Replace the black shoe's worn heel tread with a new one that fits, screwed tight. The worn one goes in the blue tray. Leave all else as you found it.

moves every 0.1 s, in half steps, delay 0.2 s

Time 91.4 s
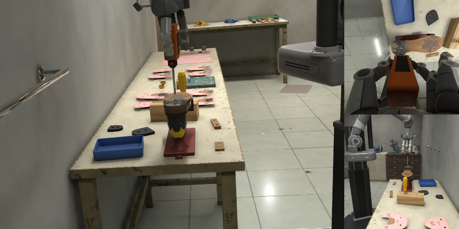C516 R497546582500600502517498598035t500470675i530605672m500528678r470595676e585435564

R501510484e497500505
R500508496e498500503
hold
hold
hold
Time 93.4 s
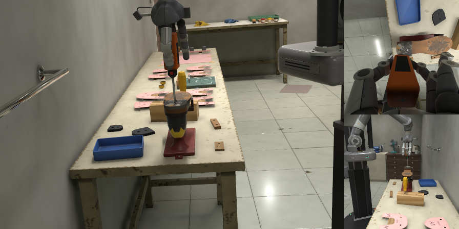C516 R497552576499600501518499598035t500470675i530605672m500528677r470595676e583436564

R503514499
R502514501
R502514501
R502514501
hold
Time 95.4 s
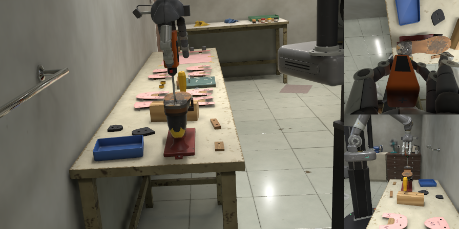C516 R497551576499600501518499598035t500470675i530605672m500528677r470595676e583436564

hold
hold
hold
hold
hold
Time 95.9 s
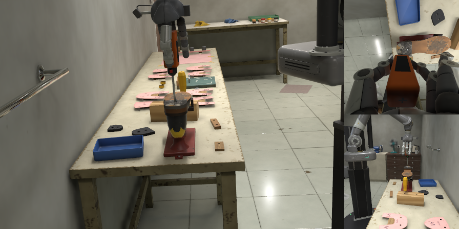C516 R497551576499600501518499598035t500470675i530606672m500528677r470595676e583436564

hold
hold
hold
hold
hold
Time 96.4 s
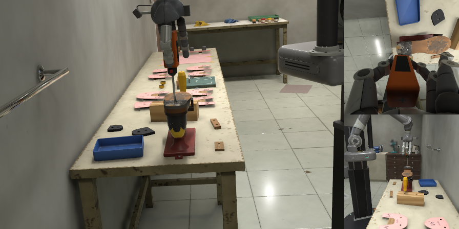C516 R497551576499600501518499598035t500470675i530606672m500528677r470595676e583436564

R503514499
R503504499
R503494499
R500486500
R500476500
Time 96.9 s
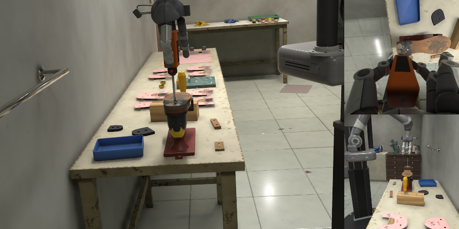C516 R497551576500600501517499598035t500470675i530606672m500528678r470595676e584436564

R500472507
R498474518
R495476542
R492476566
R491478586
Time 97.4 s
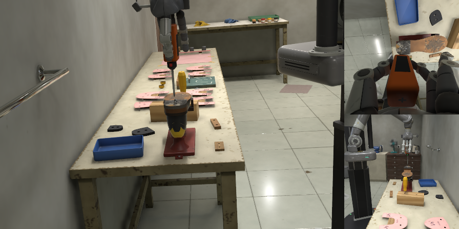C516 R496545581500600502517499598035t500470675i530606672m500528678r470595676e585435566

R489480597
R485482602
R485484602
R487488603
R488490601e463520524
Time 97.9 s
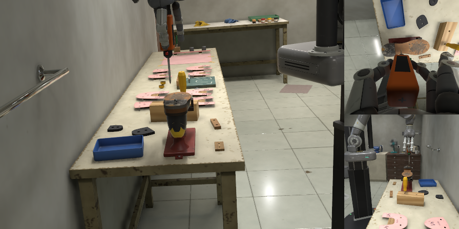C516 R493540604500600501517499598035t500470675i530606672m500528678r470595676e580437574

R488494601
R485498602
R485504602
R488514601
R489524597
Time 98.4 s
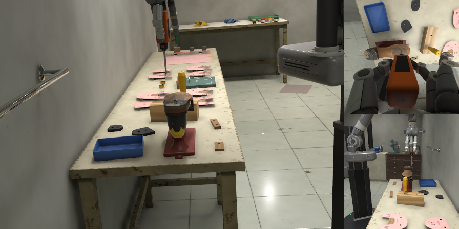C516 R489539633500600501517499599035t500470675i530606672m500528678r470595676e569444583

R488534594
R487542591
R488550590
R490556583502500501500
R490560579
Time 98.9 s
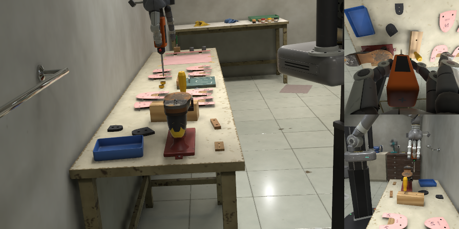C516 R486548660500600501517499598035t500470675i530606672m500528678r470595676e557456598

R491558570
R493554557
R495546537502500501500
R497540519
R497538508
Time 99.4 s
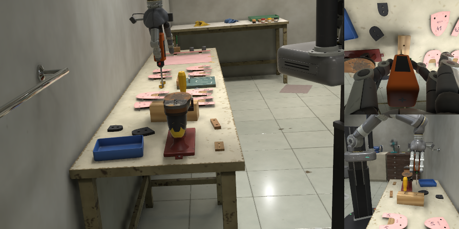C516 R484566680501600501517499598035t500470675i530606672m500528678r470595676e550470611

R499534502
R501520498
hold
R501496498
hold
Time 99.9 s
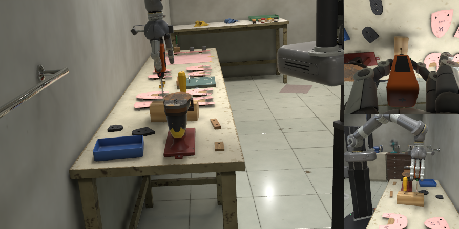C516 R483573681500600501517499598035t500470675i530606672m500528678r470595676e549473612

R500500500
R501508498
R502518497
R501522498
R500520500
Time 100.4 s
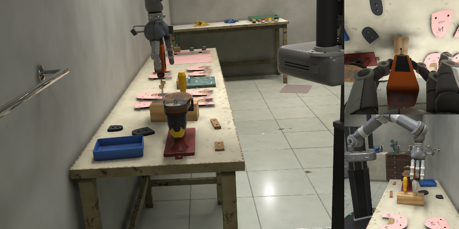C516 R483575681500600502517498598035t500470675i530606672m500528678r470595676e548473612

R500520500e490512496
R501524498
R501536498
R500546500
R500546500
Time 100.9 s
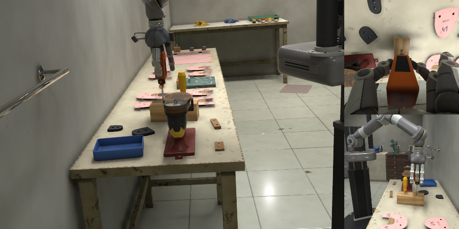C516 R483582680500600502517498598035t500470675i530606672m500528678r470595676e546477613

R500538500
R501526498
R503518499
hold
hold
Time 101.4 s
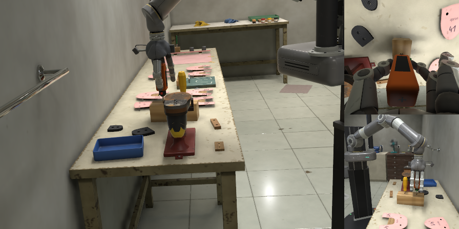C516 R483593680500600502517498598035t500470675i530606672m500528678r470595676e544482614

R501500498t500519494i500502499m500471489
R500500500500498500500t500506498i500501500m500490497
Rt500499500m500501500
Rt500498500m500502500
Rt500497500m500502500
Rt500496500m500503500
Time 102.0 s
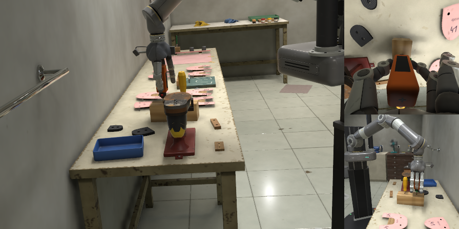C516 R483593680500600502516498599040t500467675i530605672m500531678r470595676e544482614

Rt500486500i500509494m500513500r500514492
R501500498499500502500t500480500i500507495m500520500r500519489
R503500499493500507500t500474501i500513490m500525500r500523485
R507498500484498514500t500475500i500508493m500524500r500517488
R512498500477496521500i500508493r500511492
R513500501474494526500r500506495
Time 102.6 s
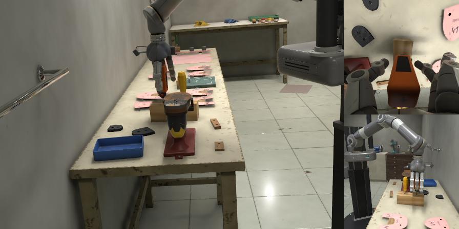C516 R484593680495600496516505599091t500442676i530612667m500557678r470618662e547480617

R512500500473492528500i500507495
R510500499474492526500t500498500i500514488r500501499
R508500498473494523500i500513489
R508498498476496523500i500509492r500503497
R507498500480496520500r500504496
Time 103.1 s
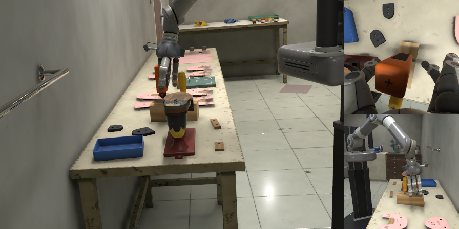C516 R486593679475593474506528596109t500433676i530619662m500565678r470621661e558478633

R507500500483496515500i500502498
R503500499490498508500
hold
hold
hold
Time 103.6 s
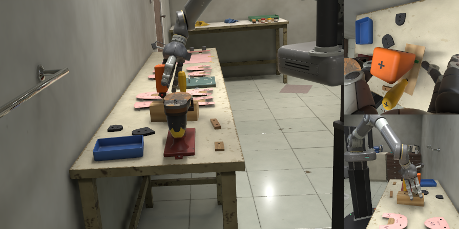C516 R487593679463584461498542591109t500432676i530623658m500565678r470621660e564481641

R501502498502500501500
R499502494
R498500492
R497500489500498500500
R497502489
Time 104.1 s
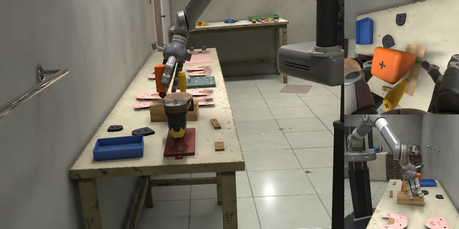C516 R486593678463584461498541591109t500432676i530623658m500565678r470621660e564480640

R497502489
R500502488
R500504488
R499504490
R498504492m500496501
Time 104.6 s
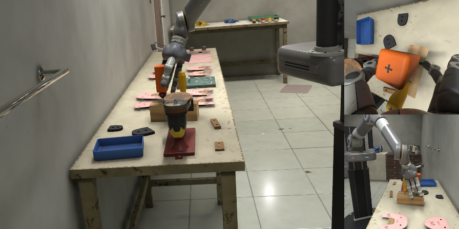C516 R486593675463585461498541591113t500432676i530623658m500568678r470621660e564479639

Rm500495501
Rm500498500
hold
R500500500
Rm500501500r500503497
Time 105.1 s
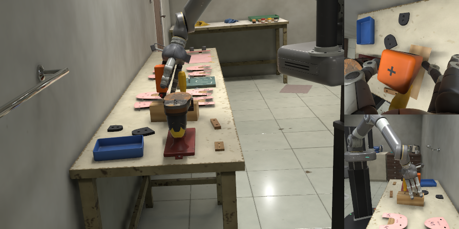C516 R486594674463584461498541591110t500432676i530623658m500566678r470621660e563479639

Rt500496501i500498502m500504501r500499501
Rt500488502i500490508m500509502r500489508
Rt500484502i500480514m500519501r500478514
Rt500481500i500472516m500519499r500478513
Rt500488500i500477512r500480510
Rt500493499m500507499
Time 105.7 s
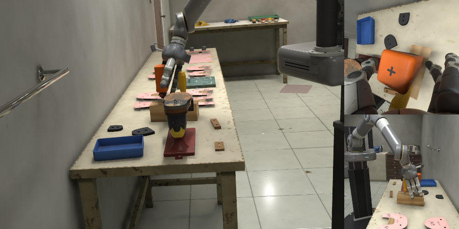C516 R486594674463584461498541591149t500414677i530600674m500586679r470600674e563479639

Rt500495499
Rm500501500
R500496500t500502499i500495500m500495500r500495500
R500476500508500495500t500512499i500487500m500488500r500487500
R498452499517498487500i500488500m500488500r500488500
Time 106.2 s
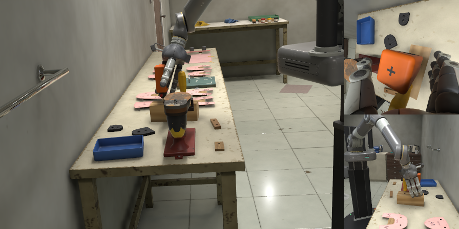C516 R486594674463584461498541591152t500408676i530590678m500589678r470590678e563479639

R497428493524496480500t500509499i500488500m500489500r500488500
R496412495528494475500t500507500i500488500m500489500r500488500
R496408495530490474500t500507500i500488500m500489500r500488500
R497414489530488474500t500506500i500488500m500489500r500488500
R500428467529480476500t500507500i500488500m500489500r500488500
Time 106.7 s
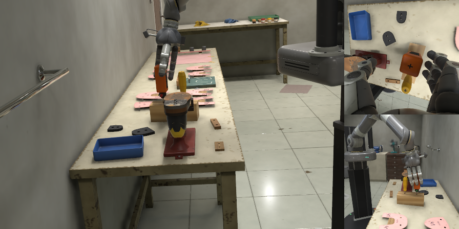C516 R486575674481596480499520598124t500423676i530570678m500570678r470569678e560466622

R504442446528472478500t500508500i500488500m500489500r500488500
R507456424522466483500t500509500i500495500m500491500r500495500
R511468408516460489500t500509499i500496500m500496500r500496500e516452422
R515478398509456494500t500510499i500498500m500497500e527452434
R515484394502452497500t500503500i500499500m500500499r500499500e535456449
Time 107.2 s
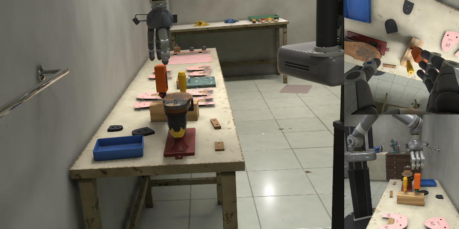C516 R488560655499600501469498595098t500435676i530556678m500556678r470556678e561454601

R514490395498450499500t500505501i500495500m500495500r500495500
R513494397498450499500t500502500i500499500m500499500r500499500
R514498395498450499500t500506500i500498500m500497500r500498500
R515500394499448497500t500515499i500494500m500494500r500494500
R514502395501450498500t500502500i500499500m500499500r500499500
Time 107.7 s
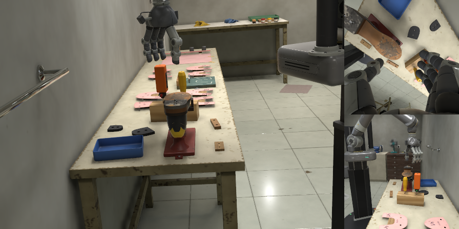C516 R492558626499600501428498570088t500442676i530553678m500553678r470553678e571443590

R514504395498450499500t500499500i500502500m500502500r500502500
R514508395498452499500m500504500
R513512397498454499500t500498500
R515520398498458499500
R513526404500462500500
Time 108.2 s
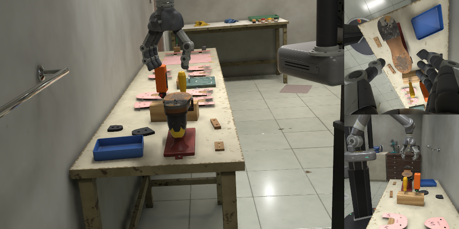C516 R495560596499600501404498529087t500444676i530554678m500554678r470554678e578438583

R510538424500470500500
R506546445498476499500
R504546472498486499500
R501538491499494502500
R501522498
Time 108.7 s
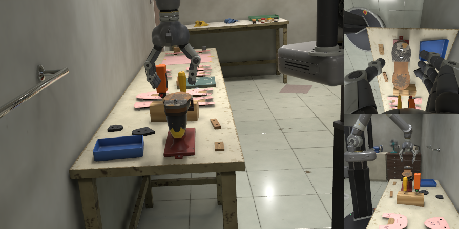C516 R497570581499600501400499507087t500444676i530554678m500554678r470554678e575440579

hold
R502500501
hold
hold
R500500500
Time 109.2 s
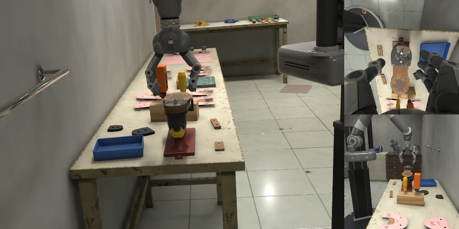C516 R497573580498600500400498507087t500444676i530554678m500554678r470554678e574440579

R500510500
R502528501499498497500e483512494
R502536501
R500534500500498500500
R502530501
R502528501
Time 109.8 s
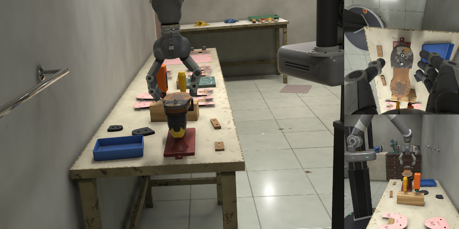C516 R497579580499600500400499505087t500444676i530554678m500554678r470554678e569443578

R500522500
hold
hold
hold
hold
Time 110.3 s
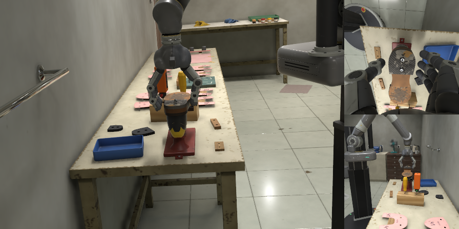C516 R497585581499600500400499505087t500444676i530554678m500554678r470554678e567445578

Rt500504500i500496500m500496500r500496500
Rt500511500i500488500m500488500r500488500
Rt500512500i500488500m500488500r500488500
Rt500511500i500488500m500488500r500488500
Rt500502500i500499500m500499500r500499500
Rt500505499i500499500m500498500r500499500
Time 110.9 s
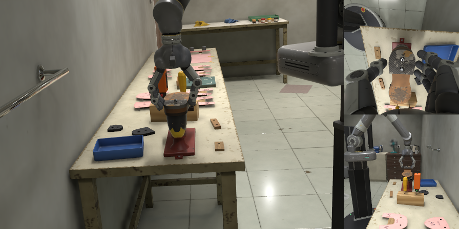C516 R497585581499600500400499505068t500453676i530543678m500544678r470543678e567445578

Rt500511498i500498499m500495499r500496499
Rt500515497i500494499m500492499r500493499
Rm500491499
Rt500516497i500493499m500487498r500489498
hold
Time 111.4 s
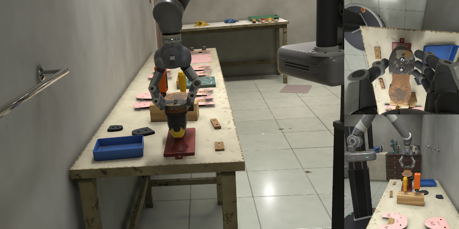C516 R497585581499600500400499505065t500456675i530539677m500545678r470543678e567445578

Rm500487498r500489498
Rr500490499
hold
R500498500500498500500
R502496501
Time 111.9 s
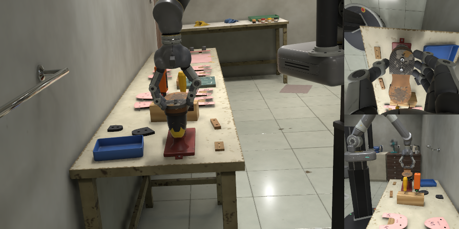C516 R497585581499600500400499505063t500457675i530537677m500543678r470541678e567445578

R502492501
R500490500
R500490500
R500490500
R502492501
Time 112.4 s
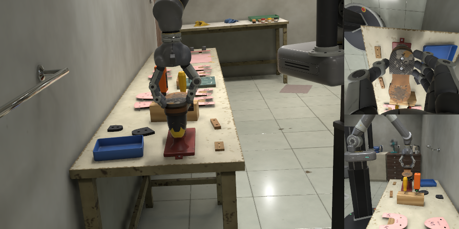C516 R497583581499600500400499504063t500456675i530537677m500543678r470541678e568444579

R500494500
hold
R500498500
hold
hold
R494488501
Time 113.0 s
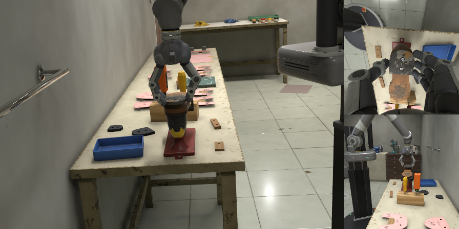C516 R497582581499600500400499504063t500457675i530536677m500543678r470540678e569444579

R485478505
R463476510500498500500
R438480515
R413486521500496500500
R400490524
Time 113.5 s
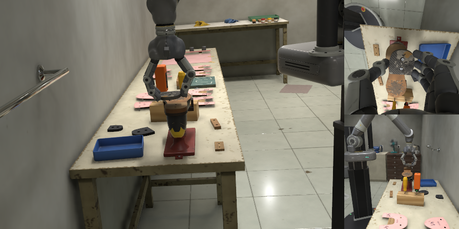C516 R487576583499600500400499503063t500457675i530536677m500543678r470540678e566445580

R402500524500496500500
R411516522
R417542519501496503500
R424564519501496503500
R434582518501496503500
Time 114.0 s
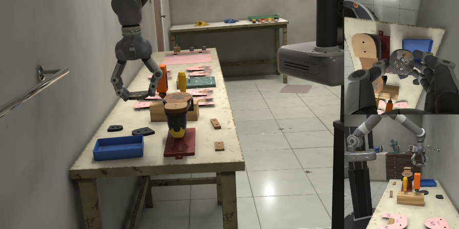C516 R463580589500600500400500500063t500457675i530536677m500543678r470540678e549462583

R444590514501496503500
R454586509501496503500
R465576506
R481558504500498504500
R492542502
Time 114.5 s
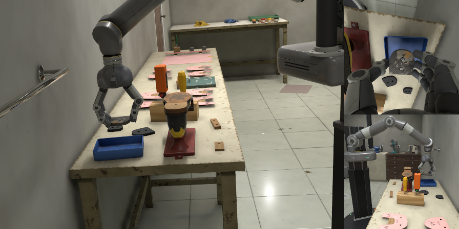C516 R449603593500600500400500497063t500457675i530536677m500543678r470540678e535486585

R497520501
R500506500
R503500499500500500500
hold
hold
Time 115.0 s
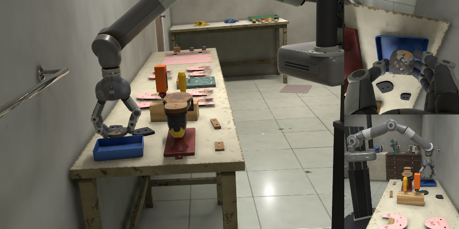C516 R447608593499600500400499496063t500457675i530536677m500543678r470540678e534490586

R502520501
R503540502
R503550502
R502548501
R502538501
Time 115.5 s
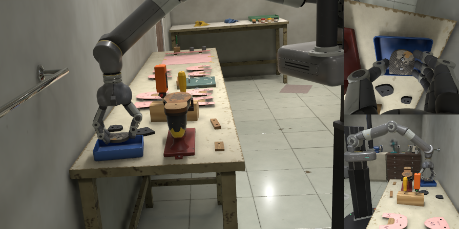C516 R448617593499600500400499496063t500457675i530536677m500543678r470540678e532494586

R500522500
R500514500
R502512501
R502508501
hold
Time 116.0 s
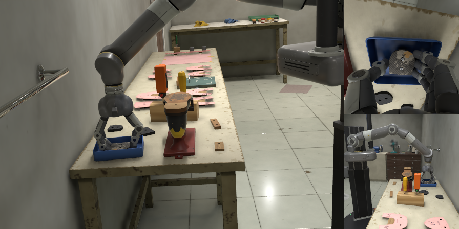C516 R448623593499600500400499496063t500457675i530536677m500543678r470540678e531499587

hold
Rt500508499i500498500m500494499r500496499
Rt500499500i500499500m500499500r500499500
Rt500498500i500502500m500502500r500502500
Rt500497500i500503500m500503500r500503500
Rt500497500i500504500m500504500r500504500
Rt500494500i500511500m500507500r500507500
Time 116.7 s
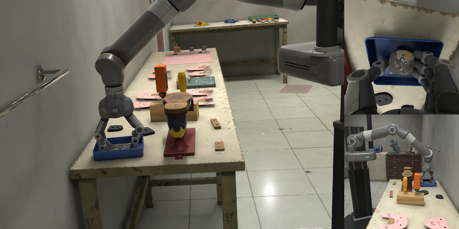C516 R448623593499600500400499496068t500454675i530538677m500545678r470543678e531499587

Rt500493500m500507500
Rt500493500m500506500
Rt500495500m500504500
R500500500t500498501i500502501
R500488500t500501500
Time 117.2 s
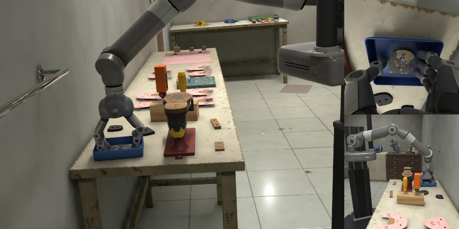C516 R448623593499600500400499496082t500447675i530548677m500552678r470549678e531499587

R500470500t500502500m500498500
R501454503t500505500i500498500r500498500
R502452504t500509500i500495500m500495500r500495500
R505458518500508500500t500502500i500499500m500499500r500499500
R512464538500522500500t500498500i500501500m500498500r500502500
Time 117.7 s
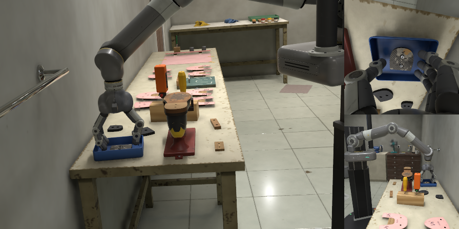C516 R448616594498600500400498496080t500449676i530549678m500552678r470549678e532493587

R519470557500538500500e511472509
R523476569500550500500i500502500
R522480573500556500500t500499500
R522488573500558500500
R523494572500558500500
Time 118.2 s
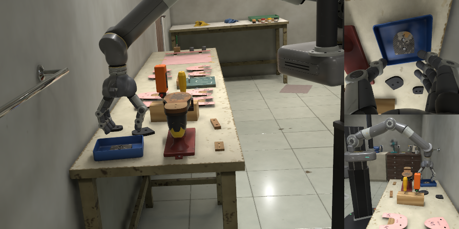C516 R452607607498600501404498528078t500449676i530549678m500550678r470549678e536485590

R523500572500558500500
R522506573500558500500
R526510575500556500500
R523512572500550500500
R520514562500540500500
